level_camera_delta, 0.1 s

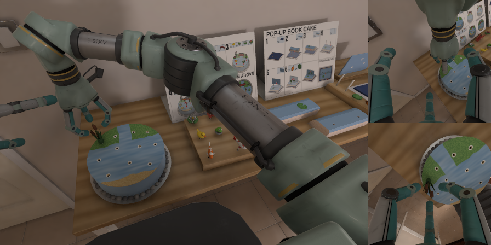R -260 380 357, 2 100 0, 63 -2 -78, 44, tips 0 -30 147, 26 15 147, -26 15 146. L -334 243 273, 19 46 87, 96 -28 -6, 142, tips 0 82 147, 71 -41 147, -71 -41 147. Base. Head -19 46. Camera 550, 0 72 69, 100 0 0

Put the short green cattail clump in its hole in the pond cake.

R536465508500500500499t500500500i500500500m499500500 L499500499 B500500500
